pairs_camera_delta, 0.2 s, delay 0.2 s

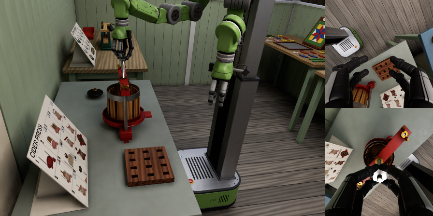R -192 -247 1211, -6 87 49, 59 -36 72, 0, tips 19 -6 145, 18 9 147, -18 11 145, -18 -7 147. L 205 -33 935, -6 88 48, -36 43 -83, 49, tips 19 33 147, 18 -32 147, -18 -33 147, -18 33 147. Base. Camera 765, 6 -87 -48

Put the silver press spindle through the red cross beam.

R: position x=+0 y=+0 z=+1 rotation rx=-3.1 ry=+49.0 rz=+27.0 thumb thumb_x=-3 thumb_y=+16 thumb_z=-9 index index_x=+3 index_y=-29 index_z=-17 middle middle_x=+3 middle_y=-25 middle_z=-14 ring ring_x=+3 ring_y=+32 ring_z=-21 | L: position x=+0 y=+0 z=+0 grip=+1 thumb thumb_x=+0 thumb_y=+0 thumb_z=+0 index index_x=+0 index_y=-1 index_z=+0 middle middle_x=+0 middle_y=-1 middle_z=+0 ring ring_x=+0 ring_y=+0 ring_z=+0 | base forward=+0 left=+0 turn_left=+0.0
